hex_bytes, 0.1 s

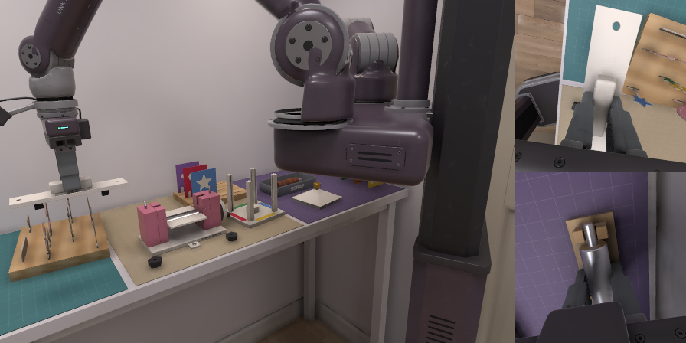R 255 361 1340, 0 100 0, 81 0 59, 27. L -359 181 609, -1 100 0, -58 -1 82, 19. Base. Camera 388, -1 27 96, 100 3 0

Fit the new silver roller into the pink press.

7F7800790800800800FF6800800800800800800FEC800800800
